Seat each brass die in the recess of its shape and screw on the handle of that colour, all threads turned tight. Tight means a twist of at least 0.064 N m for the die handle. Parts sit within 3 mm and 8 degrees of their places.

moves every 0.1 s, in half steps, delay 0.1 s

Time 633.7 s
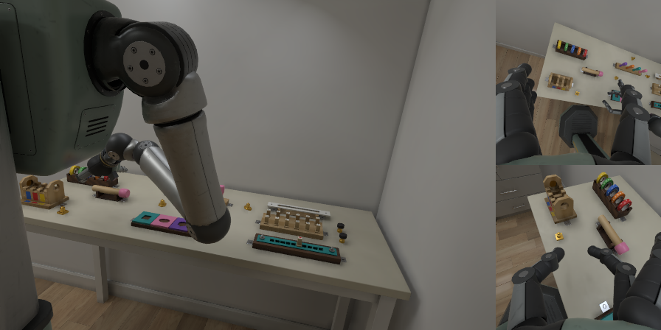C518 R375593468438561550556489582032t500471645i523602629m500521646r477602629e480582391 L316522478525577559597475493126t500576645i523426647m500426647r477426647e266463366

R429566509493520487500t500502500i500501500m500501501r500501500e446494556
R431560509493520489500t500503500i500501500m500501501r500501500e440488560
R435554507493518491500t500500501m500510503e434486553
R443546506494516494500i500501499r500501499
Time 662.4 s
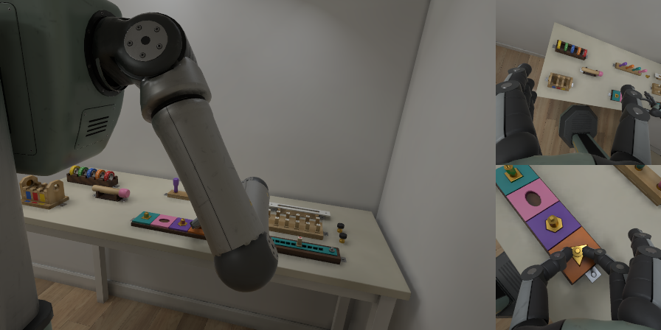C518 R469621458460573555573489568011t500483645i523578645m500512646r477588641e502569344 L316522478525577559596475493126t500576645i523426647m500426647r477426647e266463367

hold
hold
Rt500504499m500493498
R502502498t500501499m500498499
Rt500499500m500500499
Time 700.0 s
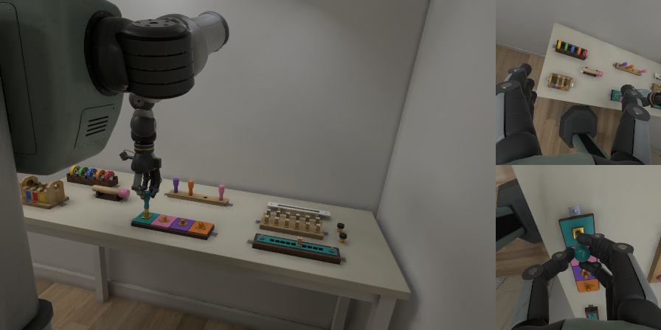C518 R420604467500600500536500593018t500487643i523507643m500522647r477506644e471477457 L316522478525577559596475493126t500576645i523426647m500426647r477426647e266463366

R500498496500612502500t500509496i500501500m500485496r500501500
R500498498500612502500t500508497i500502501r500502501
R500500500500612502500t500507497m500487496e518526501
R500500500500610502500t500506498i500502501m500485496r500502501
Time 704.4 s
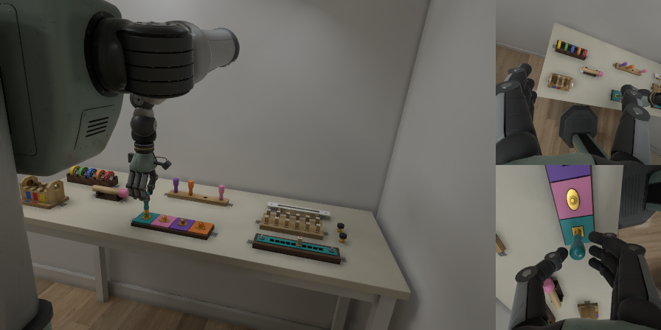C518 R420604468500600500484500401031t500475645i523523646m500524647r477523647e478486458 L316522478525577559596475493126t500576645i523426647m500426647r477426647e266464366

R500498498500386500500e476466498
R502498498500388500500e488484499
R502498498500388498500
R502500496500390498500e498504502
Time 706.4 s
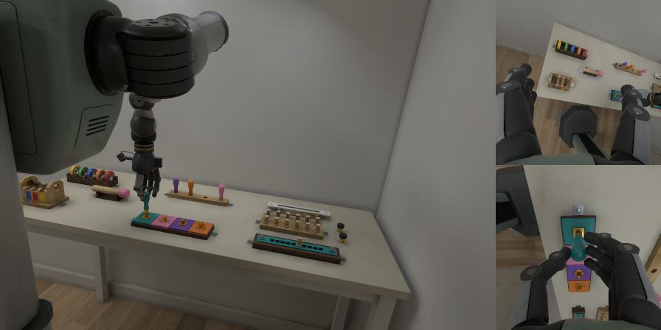C518 R420605467500600500513500599019t500481645i523516646m500518648r477515647e470477457 L316522478525577559596475493126t500576645i523426647m500426647r477426647e266463366

Rt500517493i500494498m500488496r500493497
Rt500521491i500492497m500486495r500492496
R502498498500504500500t500518493i500494498m500485495r500494498
R500498496500542502500t500514494m500482494
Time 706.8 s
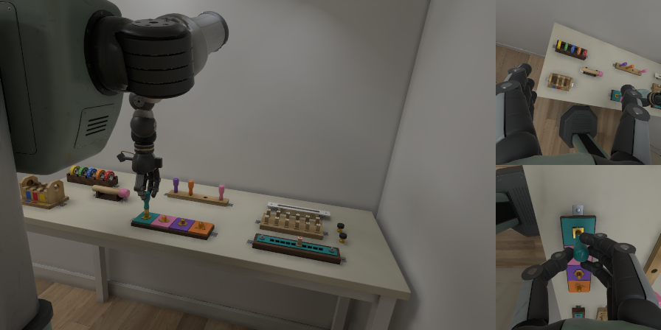C518 R421605468500600500513500599017t500486643i523509644m500521648r477508643e471477457 L316522478525577559596475493126t500576645i523426647m500426647r477426647e266463366

R498498494500586502500t500511496m500484496
R500500494500608502500t500508497i500501501m500484496r500501501
R500500496500612502500t500507497i500502501m500485496r500502501
R500500498500612502500t500505498i500503501m500486496r500503501
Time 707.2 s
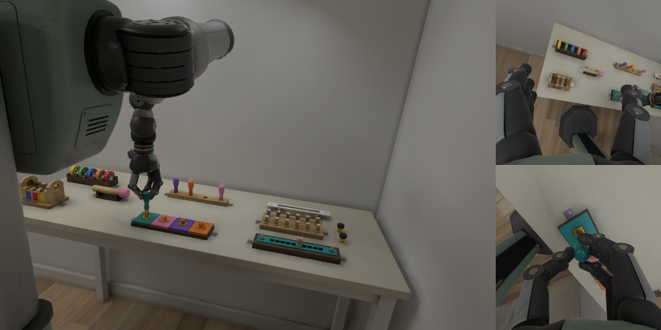C518 R420605467500600500568500573017t500487644i523508644m500522648r477507643e474481458 L316522478525577559596475493126t500576645i523426647m500426647r477426647e266463366

R500500500500612502500t500504498m500487496r500503501e516526501
R500500500500612502500t500503499i500503501m500488497
R500500498498612502500m500487496r500502501
R502500498498612502500t500506498i500501500m500486496
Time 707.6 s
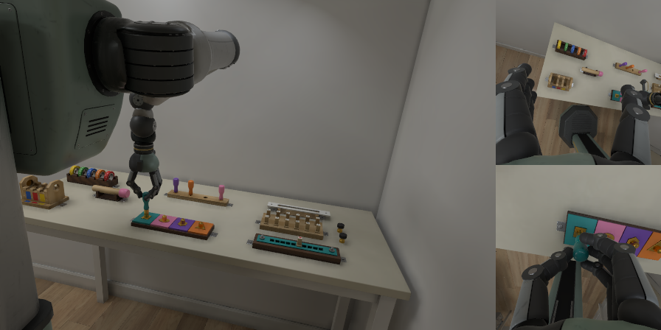C518 R420605467500600500600500498018t500484645i523511645m500520648r477509644e479487458 L316522478525577559596475493126t500576645i523426647m500426647r477426647e266463366

R504500500500612500500m500487496
R504500500500612500500
R502500498500610502500e508522499
R502500498500612502500
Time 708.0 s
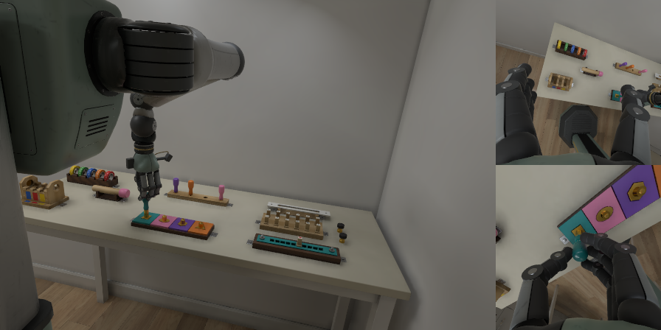C518 R420605468500600500566500424017t500484645i523512645m500519647r477510645e483494458 L316522478525577559596475493126t500576645i523426647m500426647r477426647e266463366

R504500500500612500500
R504502498500614500500
R504500498500614500500
R504500498500612502500
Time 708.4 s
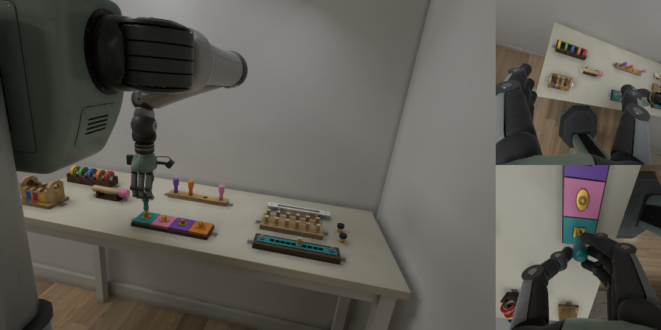C518 R420605468500600500488500401017t500484645i523512645m500519647r477510645e485500457 L316522478525577559596475493126t500576645i523426647m500426647r477426647e266463366

R502502498500612502500e504518498
R502500496500612500500e496496502
R502500496500612500500
R502500496502612500500e496492502
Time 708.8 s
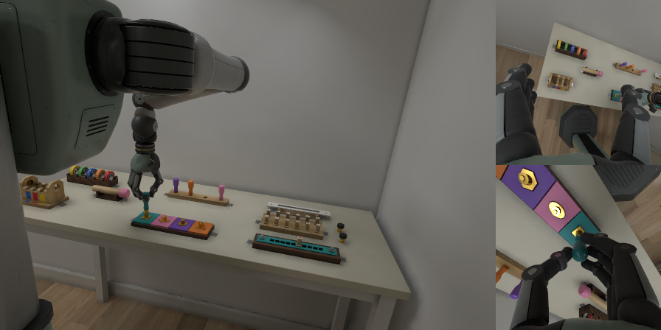C518 R421605468500600500418500442018t500484645i523512645m500519647r477510645e487503457 L316522478525577559596475493126t500576645i523426647m500426647r477426647e266463366

R504500496500612502500e498490502
R502500496500612502500t500508497r500499500
R502500496500612502500e500502500
R502500496500612500500
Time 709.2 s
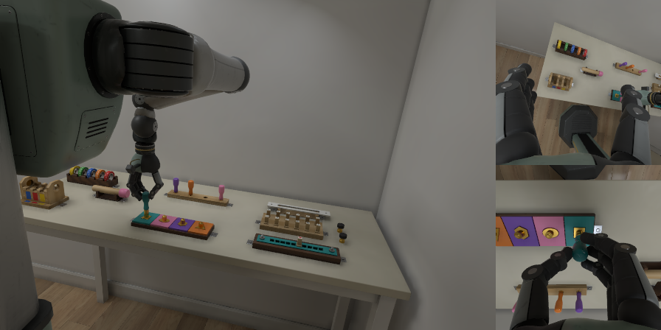C518 R421605468500600500402500522017t500484645i523512645m500519647r477510645e487503457 L316522478525577559596475493126t500576645i523426647m500426647r477426647e266464366

R502500496500612500500e494502502
R500500496500612502500e496494502
R500500496500608502500t500506498m500490497
R502500496500572500500t500502499m500496499
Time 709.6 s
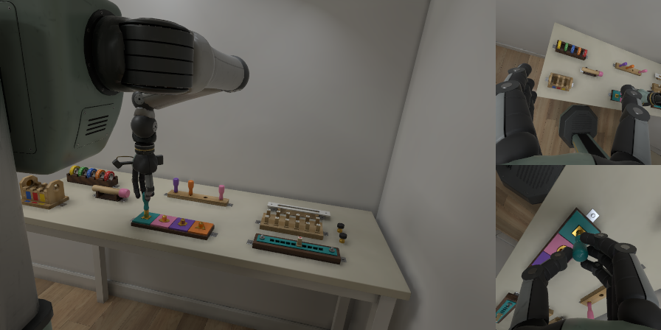C518 R420605467500600500450500587017t500484645i523512645m500519647r477509645e487502457 L316522478525577559596475493126t500576645i523426647m500426647r477426647e266463366

R504500496500528500500t500499500m500501500
R502500498i500501500r500501500
R500500500500494500500t500499500i500502500r500502500
R500498500500456500500t500499500m500501500
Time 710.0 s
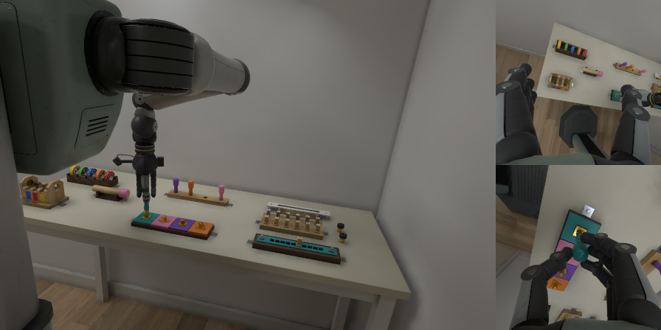C518 R421605467500600500470500595021t500483645i523512645m500521648r477510645e487504456 L316522478525577559596475493126t500576645i523426647m500426647r477426647e266464366

R502496500500414500500t500497500i500503500m500502500r500504500e490474505
R500494500502392500500t500493500i500507501m500506500r500509501
R500496500502388500500t500492500i500508501m500505499r500510501
R500498498500388498500t500495500i500507501m500502499r500509501e486474505
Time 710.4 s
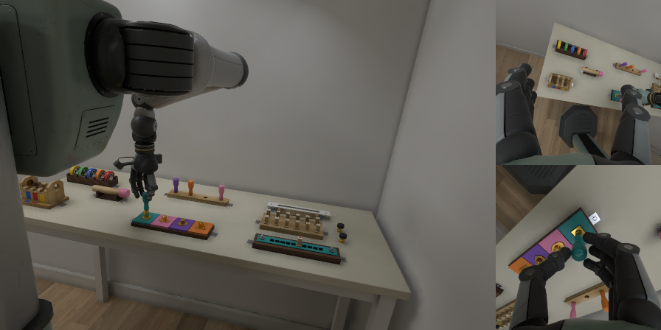C518 R420605468500600500420500560028t500479645i523517645m500525648r477516645e486500457 L316522478525577559596475493126t500576645i523426647m500426647r477426647e266464366

R502498498500388498500m500498499
R502498500500388500500
R500500498500388500500i500502501e482470503
R500498498500386500500
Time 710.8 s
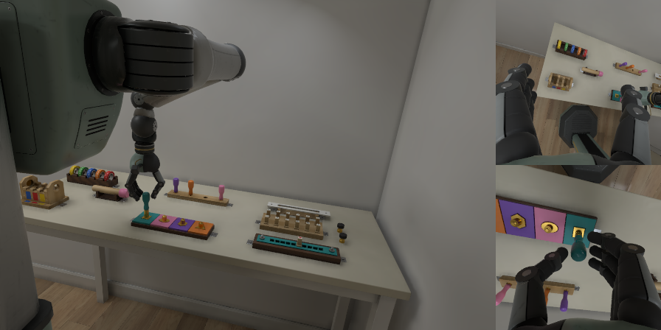C518 R420605468500600500402500481031t500475645i523522646m500524647r477522646e484495458 L316522478525577559596475493126t500576645i523426647m500426647r477426647e266463366

R500498498500388498500
R500498498502390498500
R500498498502388500500e480472501
R502498496500388500500
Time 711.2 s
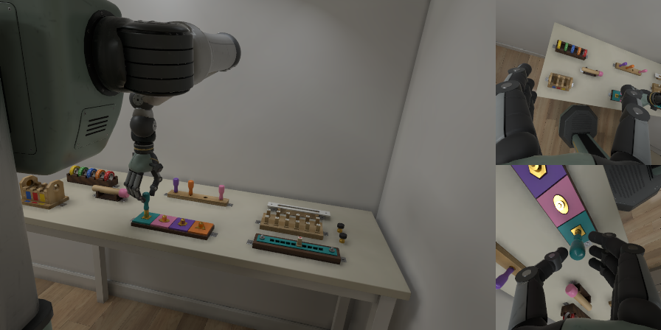C518 R420605468500600500448500414031t500475645i523523647m500524647r477523646e480489458 L316522478525577559596475493126t500576645i523426647m500426647r477426647e266463366

R502498498500388498500
R500498498500388498500e472470500
R500498496500386500500e482478499
R502498496500388500500e494494500
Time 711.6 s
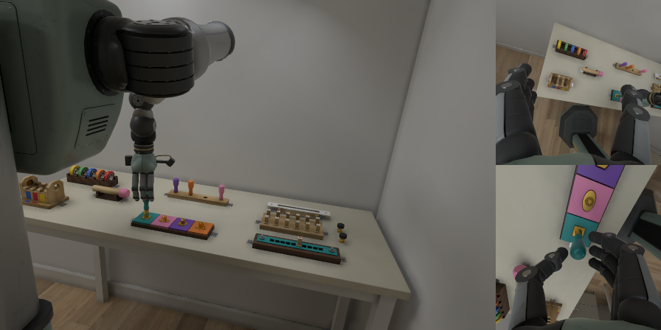C518 R420605468500600500529500404031t500475645i523523647m500524647r477523646e475482458 L316522478525577559596475493126t500576645i523426647m500426647r477426647e266463366

R504500498500388498500e506508500
R504500498500390498500
R502502496500388500500e504504500
R500500496502388500500
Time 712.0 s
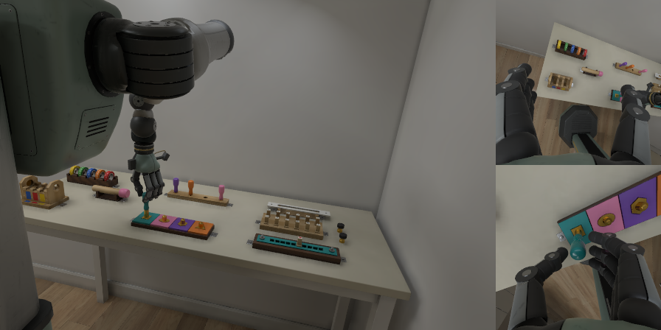C518 R420605467500600500591500458031t500475645i523523647m500524647r477523646e474481458 L316522478525577559596475493126t500576645i523426647m500426647r477426647e266464366

R502500496502388500500e504506500
R504498496500390498500
R506500494500388498500e504504500
R506498496500386498500
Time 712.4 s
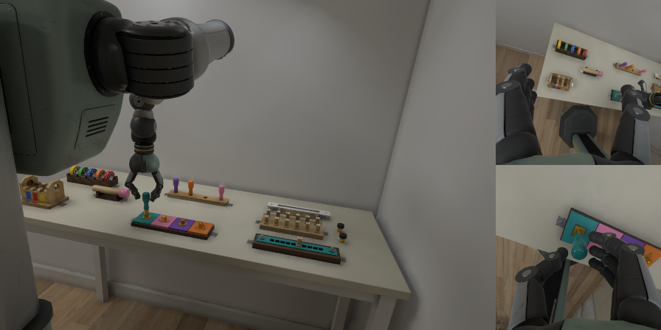C518 R421605467500600500592500538031t500475645i523523647m500524647r477523646e475481458 L316522478525577559596475493126t500576645i523426647m500426647r477426647e266464366

R504498498500392500500t500502500i500498500m500499500
R502498500500426500500t500505500i500495500m500495500r500496501
R502500498500466500500i500495500
R502498498500490500500t500505500i500494500m500495500r500496500
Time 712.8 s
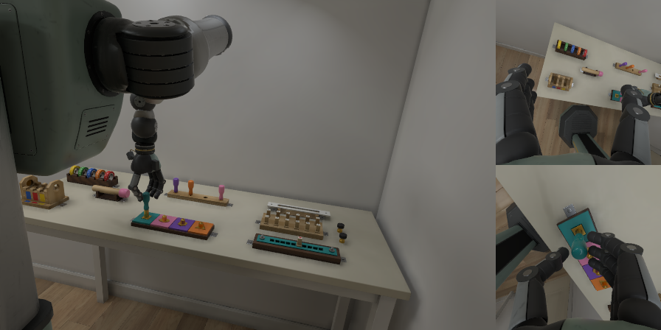C518 R421605467500600500551500586026t500478645i523521647m500522647r477521647e473479457 L316522478525577559596475493126t500576645i523426647m500426647r477426647e266464366

R502498498t500505500i500494500m500495500r500494500
Rt500505500i500494500m500495500r500494500
R500500496t500501500i500494500m500499500r500495500
Rt500499500i500495500r500494500
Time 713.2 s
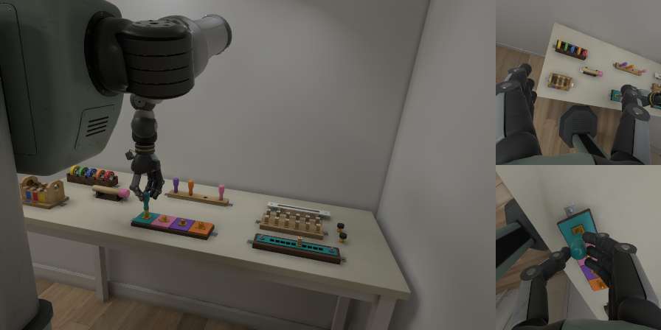C518 R421605467500600500549500587019t500482645i523514647m500519647r477515647e473478457 L316522478525577559596475493126t500576645i523426647m500426647r477426647e266464366

R500500494t500506498i500498499m500495499r500498499
Rt500513495i500496497m500491497r500495497
R502498496t500518492i500494496m500489496r500494496
R502498496t500516493m500488496
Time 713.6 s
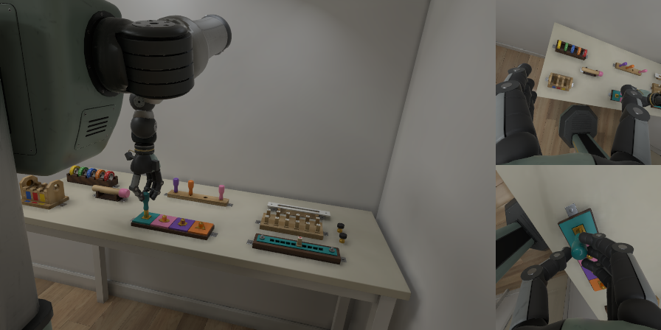C518 R421605466500600500549500587018t500484644i523509645m500519647r477510645e473478457 L316522478525577559596475493126t500576645i523426647m500426647r477426647e266464366

Rt500514494i500496499m500485495r500496499
Rt500511495r500498500
Rm500483494
R500498498500506500500m500482494
R500498498500542502500
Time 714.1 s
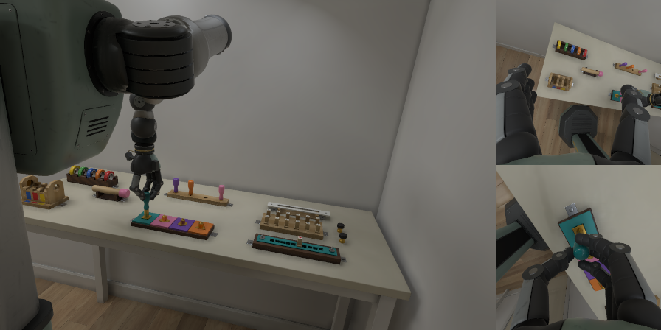C518 R421605466500600500549500587017t500487643i523504643m500521647r477505643e473478457 L316522478525577559596475493126t500576645i523426647m500426647r477426647e266464366

R498498496500584502500
R498500496500606502500
R498500498500610502500
R498498498500614502500
